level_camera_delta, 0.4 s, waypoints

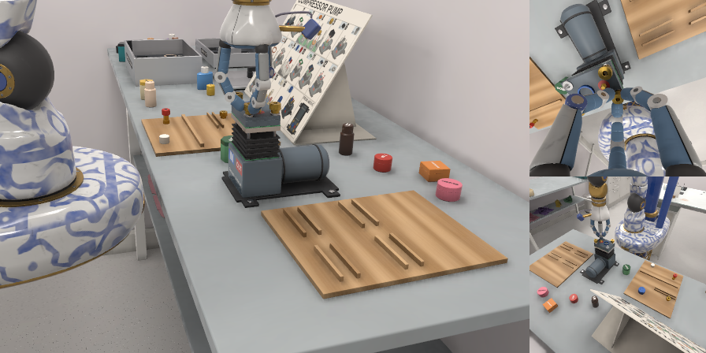R -16 242 840, 1 100 0, -56 0 -83, 11, tips 0 -13 147, 12 7 146, -12 6 146. Base. Camera 406, 1 40 92, 100 -3 0

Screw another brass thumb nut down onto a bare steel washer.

R498499500500545500489t500517491i478491486m520487486 B500500500
